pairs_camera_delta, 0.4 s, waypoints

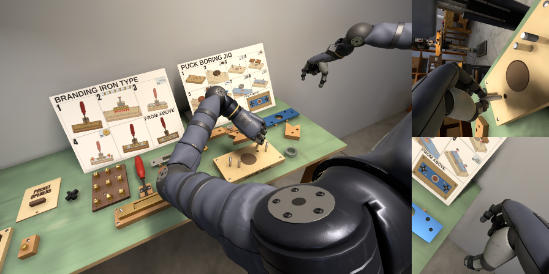R 451 -239 841, 9 74 66, -51 -54 67, 47, tips 15 5 124, 15 89 126, 6 44 74, -10 40 66, -22 39 60. L 189 13 709, 58 40 71, -50 -51 70, 0, tips 14 -38 124, 16 -57 125, 7 -45 63, -10 -42 56, -22 -42 51. Base. Camera 1454, -9 -74 -67

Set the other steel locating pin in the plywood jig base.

R: position x=+0 y=+0 z=+0 grip=-1 thumb thumb_x=-1 thumb_y=+0 thumb_z=+0 index index_x=+0 index_y=+0 index_z=+0 middle middle_x=+0 middle_y=+0 middle_z=+0 ring ring_x=+0 ring_y=+0 ring_z=+0 little little_x=+0 little_y=+0 little_z=+0 | L: position x=+2 y=+6 z=+4 rotation rx=+2.4 ry=+6.5 rz=+0.1 grip=+1 thumb thumb_x=+4 thumb_y=-18 thumb_z=-7 index index_x=+3 index_y=+19 index_z=-8 middle middle_x=+0 middle_y=+0 middle_z=+0 ring ring_x=+0 ring_y=+0 ring_z=+0 little little_x=+1 little_y=+1 little_z=+1 | base forward=+0 left=+0 turn_left=+0.0
